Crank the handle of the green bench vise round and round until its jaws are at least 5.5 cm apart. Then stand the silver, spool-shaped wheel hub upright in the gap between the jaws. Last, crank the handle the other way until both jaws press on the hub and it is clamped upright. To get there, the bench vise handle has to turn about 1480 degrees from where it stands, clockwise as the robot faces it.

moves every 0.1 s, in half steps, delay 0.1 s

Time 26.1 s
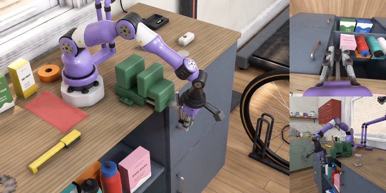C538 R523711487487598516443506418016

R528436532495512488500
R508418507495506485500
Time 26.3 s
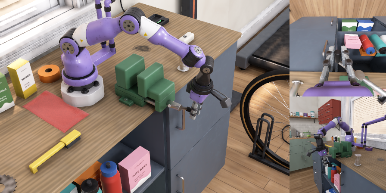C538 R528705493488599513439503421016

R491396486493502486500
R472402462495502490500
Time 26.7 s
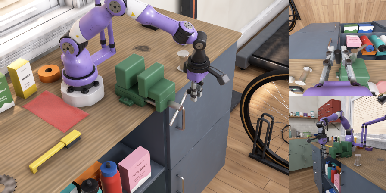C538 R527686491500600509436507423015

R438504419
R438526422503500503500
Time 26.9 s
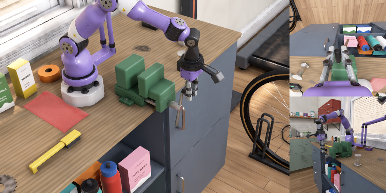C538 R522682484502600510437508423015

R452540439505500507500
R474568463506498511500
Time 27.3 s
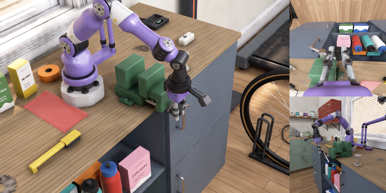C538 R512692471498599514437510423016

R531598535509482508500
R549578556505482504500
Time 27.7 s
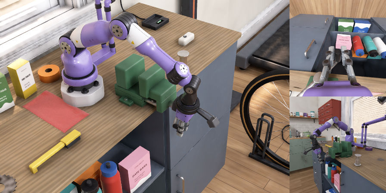C538 R517711477488598518443508418017

R566466579492510501500
R551450560491512495500
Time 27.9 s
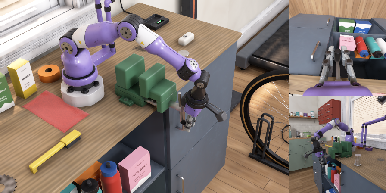C538 R524711485486598515443505418016

R528430532495510488500
R509412508496508483500
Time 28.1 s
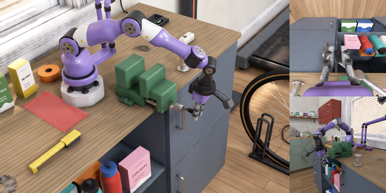C538 R530705492488599512439502421016

R492394485495504485500
R474402463495500490500
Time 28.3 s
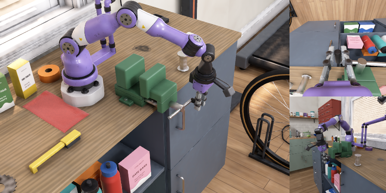C538 R531696493495599511437505423016

R461428447497500495500
R450474435500500497500
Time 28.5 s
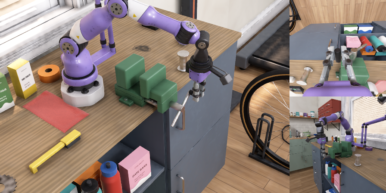C538 R529685489499600509437506423015

R438504419501500498500
R437530421503500503500
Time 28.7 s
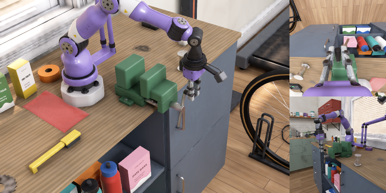C538 R524681483501600509437508423016

R452546439505500507500
R474564463506498511500
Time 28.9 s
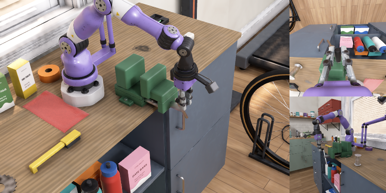C538 R517684474501599511437509423016

R494594489507498514500
R512608513507490514500
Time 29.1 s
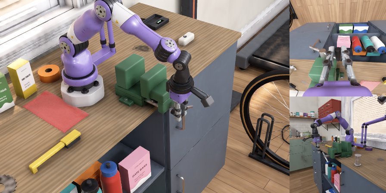C538 R513691470498599514437510423016

R531604535506482508500
R546564554505484504500
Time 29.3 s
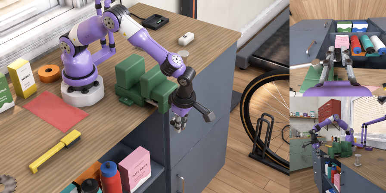C538 R514703470491598516438507422016

R557524566498490506500
R566492576493498505500
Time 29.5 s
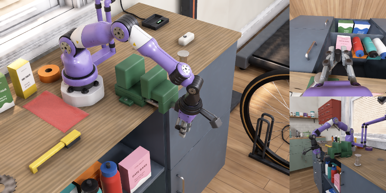C538 R519710476488598518443508418017

R566464579490508502490
R551456560491512495500
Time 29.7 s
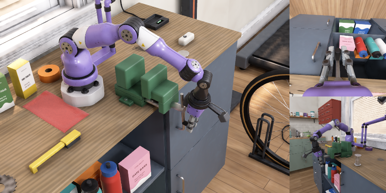C538 R526710484486598515443504418017

R528444532493512486500
R511426512496508483500
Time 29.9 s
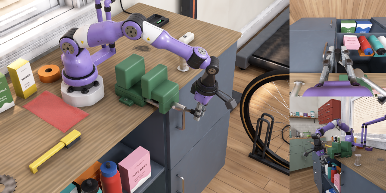C538 R531705490487598512439501421016

R498418496496502489504
R489432485498500493500
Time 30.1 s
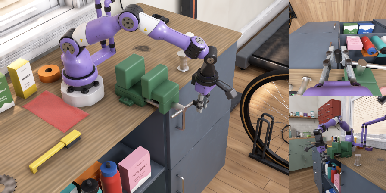C538 R533697492494599510437504423016

R488456484498500496500
R491476489
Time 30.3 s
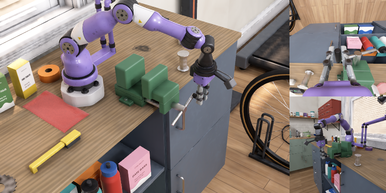C538 R532690491498599510437506423016

R495490496
R498496499
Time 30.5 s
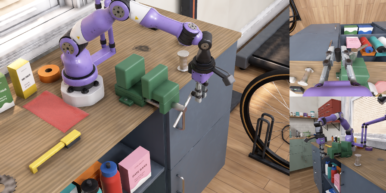C538 R531687489498600509437506423016

R500498500500500500500
hold
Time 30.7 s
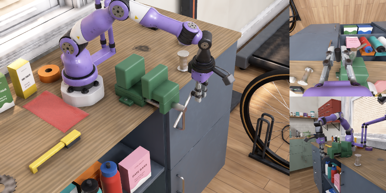C538 R531687489498600509437506423016

hold
R500508500500500500540
R500508500500500500540
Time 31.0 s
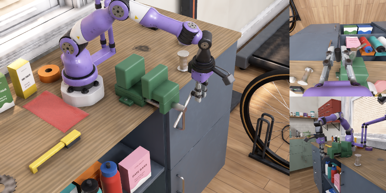C538 R531686489498600509437506423016

R498504499500500500540
R498504499500500500540
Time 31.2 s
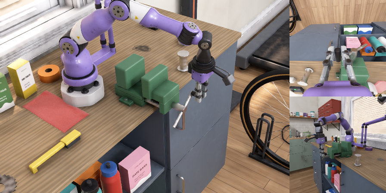C538 R531687490498600509437506423016

R498504499500500500540
R500502500500500500535
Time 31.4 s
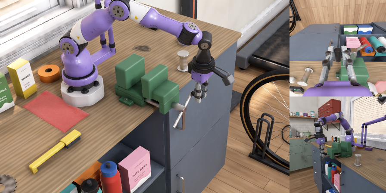C538 R531687489498600509437506423026

R500500500
hold
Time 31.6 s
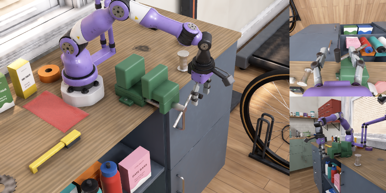C538 R531687489498600509437506423056

hold
hold
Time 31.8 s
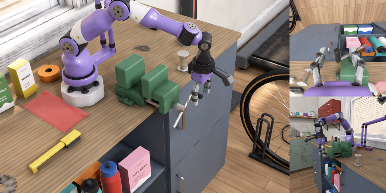C538 R531687489498600509437506423056

hold
hold
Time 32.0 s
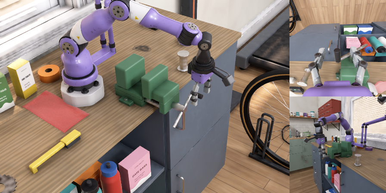C538 R531687489498600509437506423061

R500492500498500499500
R499464502493500499500
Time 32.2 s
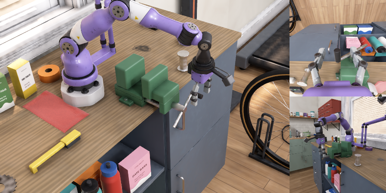C538 R531687489498600509437506423061

R498440511490500499500
R494438543490500499500
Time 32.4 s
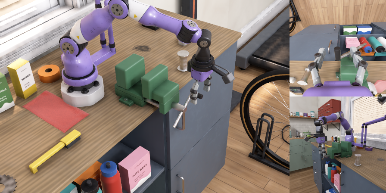C538 R531684489499600507437504423061

R489452576491500498500
R488474596
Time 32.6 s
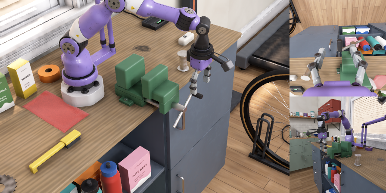C538 R530677494500600503437502423061

R486494604499502502500
R484500609
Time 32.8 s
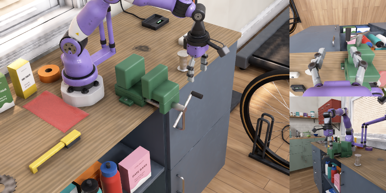C538 R529673504501600500437501422061

R484500609
R483502607
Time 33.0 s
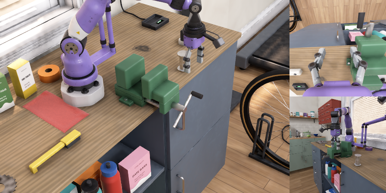C538 R527673516500600500436500423061

R483502607
R484502606
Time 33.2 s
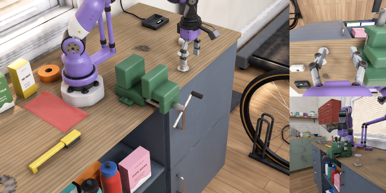C538 R526673528500600499436500423061

R488500596
R490500571
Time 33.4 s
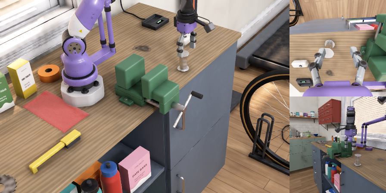C538 R524673540500600499436500423061

R493502544
R497502521
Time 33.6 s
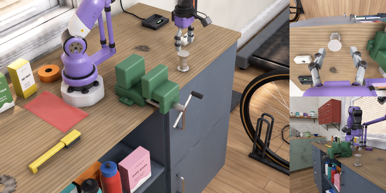C538 R523673548500600499436500423061

hold
R500500500500500500500
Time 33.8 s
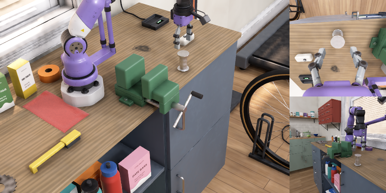C538 R522673550500600500436500423061

hold
hold
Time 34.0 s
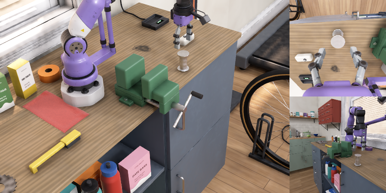C538 R522673550500600500436500423061

R501514498
R501528498
R501542498
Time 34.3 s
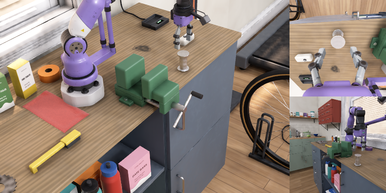C538 R523675550500600500436500423061

R500550497
R500542497
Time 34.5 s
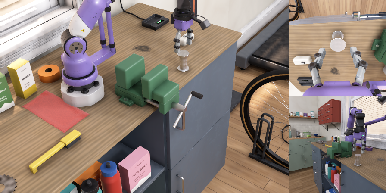C538 R523679550500600500436500423061

R500528497
R500514500
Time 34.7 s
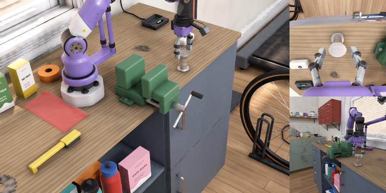C538 R523684550500600500436500423061

R500504500
hold
